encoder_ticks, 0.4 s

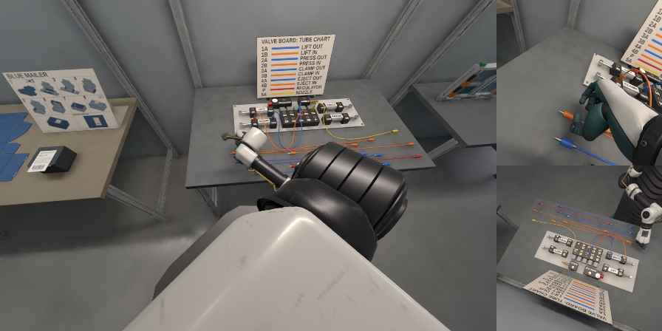R joints -11 21 111 2 -62 57, 413 -345 46, 19 22 -95, 76 -65 0, 10, tips 18 29 107, 18 65 108, 7 44 74, -10 40 66, -22 39 60. Torso joints 429. Base. Head -45 60. Camera 38 -51 695, 35 -35 -87, -71 -71 0
1921,2287,3310,2067,1341,2695,10,18,29,107,18,65,108,7,44,74,-10,40,66,-22,39,60,429,0,0,2048,1537,2730

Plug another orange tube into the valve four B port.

1906,2271,3277,2066,1408,2706,11,17,29,107,17,65,107,7,44,75,-10,40,66,-21,39,59,429,0,0,2048,1537,2730
